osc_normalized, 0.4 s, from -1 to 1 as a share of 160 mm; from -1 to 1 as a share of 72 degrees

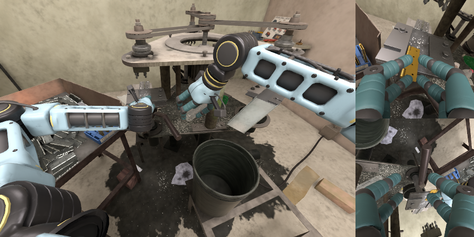R 464 181 299, 9 44 -89, -79 58 21, 39, tips 19 -28 131, 19 28 131, -19 28 131, -19 -28 131. L 490 415 234, 68 61 -39, 72 -64 26, 7, tips 18 13 130, 19 -11 130, -19 -11 130, -19 11 130. Base. Head 29 40. Camera 127 43 573, 67 36 -65, 48 -88 0

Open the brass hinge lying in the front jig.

[0.000, 0.000, 0.000, 0.000, 0.000, 0.000, 0.29, 0.000, 0.000, 0.000, 0.000, 0.000, 0.000, 0.000, 0.000, 0.000, 0.000, 0.000, 0.000, 0.040, 0.014, 0.006, 0.068, 0.067, -0.043, 0.80, 0.000, 0.000, 0.000, 0.000, 0.000, 0.000, 0.000, 0.000, 0.000, 0.000, 0.000, 0.000, 0.000, 0.000, 0.000, 0.000, 0.000]
